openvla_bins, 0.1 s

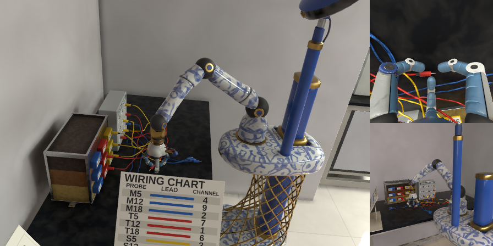R -136 211 1531, -9 85 52, -80 26 -55, 30, tips 0 -23 133, 20 12 132, -20 11 133. Base. Camera 990, 7 -86 -50

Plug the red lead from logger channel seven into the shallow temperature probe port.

124 129 134 128 128 128 53 128 128 128 128 128 128 128 128 128 128 128 128
